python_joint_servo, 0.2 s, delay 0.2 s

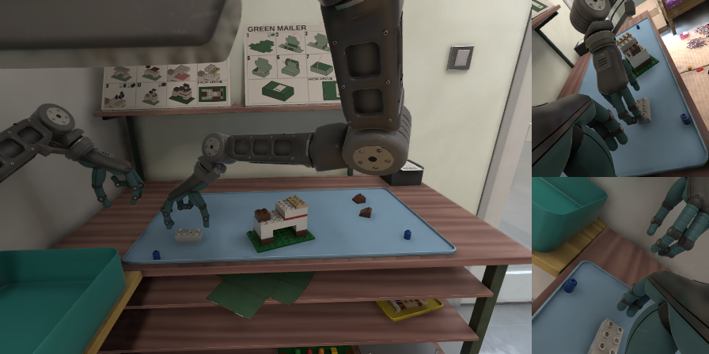R joints 24 29 -62 97 54 -53 -34, 378 6 54, 0 0 -100, 12 99 0, 81, tips 15 -2 124, 24 95 126, 6 95 125, -10 40 66. L joints -9 9 -1 117 42 -90 -62, 379 164 127, 0 0 -100, -30 95 0, 43, tips 15 -18 124, 24 -76 125, 7 -76 125, -10 -40 66. Torso joints 479. Base. Camera -257 -168 399, 94 -5 -34, -6 -100 -3
right.servo_j([0.417, 0.498, -1.081, 1.701, 0.945, -0.918, -0.599])
right.gripper.move(0.081)
right.move_thumb(0.015, -0.002, 0.124)
right.move_index(0.024, 0.095, 0.126)
right.move_middle(0.006, 0.095, 0.125)
right.move_ring(-0.010, 0.040, 0.066)
left.servo_j([-0.164, 0.148, -0.025, 2.034, 0.735, -1.578, -1.081])
left.gripper.move(0.043)
left.move_thumb(0.015, -0.018, 0.124)
left.move_index(0.024, -0.076, 0.125)
left.move_middle(0.007, -0.076, 0.125)
left.move_ring(-0.010, -0.040, 0.066)
torso.move(0.479)
base.move(0.000, 0.000, 0.000)

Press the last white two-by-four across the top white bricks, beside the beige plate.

right.servo_j([0.414, 0.490, -1.084, 1.682, 0.945, -0.907, -0.611])
right.move_thumb(0.015, -0.001, 0.124)
right.move_index(0.024, 0.094, 0.126)
left.move_index(0.023, -0.076, 0.125)
